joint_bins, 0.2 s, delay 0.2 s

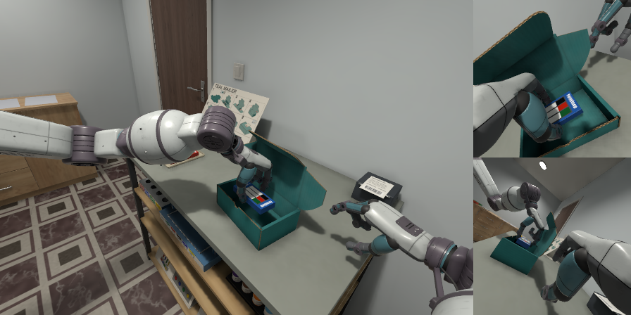R joints 72 41 -45 54 137 -75 -90, 834 -280 100, 14 65 -75, 16 73 67, 45, tips 21 13 153, 21 103 155, 9 54 93. L joints 74 23 -58 101 28 -86 51, 760 -31 94, 0 -1 -100, -99 13 0, 33, tips 23 -21 153, 21 -94 154, 9 -56 78. Torso joints 498. Base. Camera 347 -378 509, 61 63 -48, 74 -67 5

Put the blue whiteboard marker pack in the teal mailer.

128 127 128 126 128 127 127 97 128 128 128 128 128 128 128 128 128 125 127 125 121 124 136 128 38 128 128 128 128 128 128 128 128 128 128 128 128 128
